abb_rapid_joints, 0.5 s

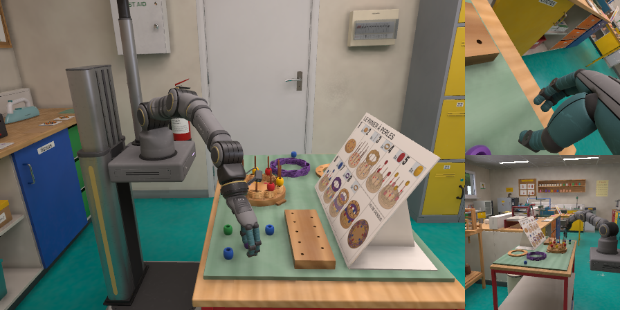R joints 49 66 -16 46 6 33 15, 423 -550 61, 0 0 -100, 35 -94 0, 36, tips 13 15 104, 20 63 106, 6 64 105. Torso joints 530. Base. Camera 438 -1157 495, -7 94 -33, 100 6 -3
MoveAbsJ [48.6,66.4,-16.0,45.6,5.8,33.5,15.4], vmax, fine, tool0;
g_MoveTo 36.4;
Set_thumb [13.0,14.6,104.3];
Set_index [20.0,63.5,105.6];
Set_middle [5.8,63.8,105.3];
Set_torso [530.0];
Set_base [0.0,0.0,0.0];

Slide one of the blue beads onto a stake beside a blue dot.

MoveAbsJ [46.0,61.2,-19.1,56.2,5.4,29.2,19.7], vmax, fine, tool0;
g_MoveTo 36.2;
Set_thumb [13.1,14.9,105.1];
Set_index [20.1,63.3,104.8];
Set_middle [5.7,63.3,105.1];
Set_base [0.1,0.2,0.0];
